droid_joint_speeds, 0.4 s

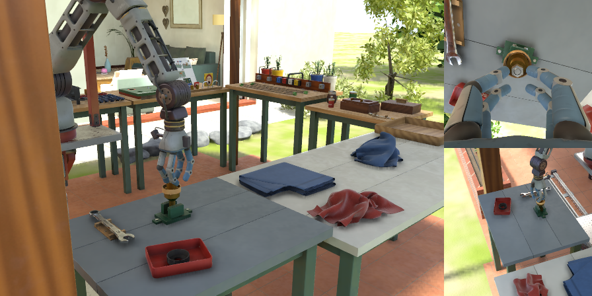R joints -20 40 109 0 31 -86, 688 182 135, 0 0 -100, -27 96 0, 27, tips 18 -21 147, 18 22 147, -18 21 146, -18 -21 146. Torso joints 556. Camera 1692 -491 590, -73 62 -29, 65 76 0

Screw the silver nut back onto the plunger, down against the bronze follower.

[-0.07, -0.03, 0.07, 0.00, -0.05, -2.15, 0.79, 0.000, 0.000, 0.000, 0.000, 0.000, 0.000, 0.000, 0.000, 0.000, 0.000, 0.000, 0.000, 0.000]
